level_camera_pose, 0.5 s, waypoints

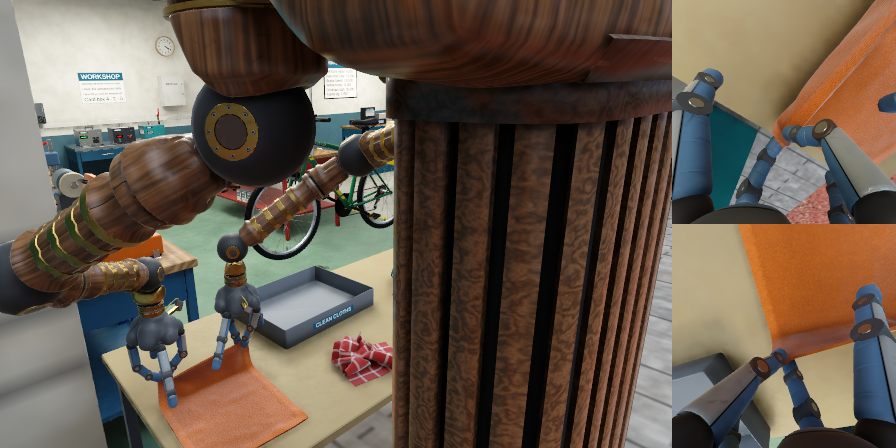R -288 689 1135, -1 100 1, -95 -1 32, 0, tips 0 -8 182, 128 0 172, 0 9 183, -116 0 177. L -461 696 988, 0 100 1, 85 0 52, 0, tips 0 10 175, 116 0 177, 2 -10 173, -116 0 177. Base. Camera 789, -1 29 96, 100 3 0
R428672534499600501405499532000t500500500i500500500m500500500r500500500 L385674497500600501585500552000t500500500i500500500m500500500r500500500 B500500500

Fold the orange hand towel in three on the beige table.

R435671525500600500405500532001t500538474i501500500m501447459r499500500 L391673489500600500585500552000t500480485m498529478
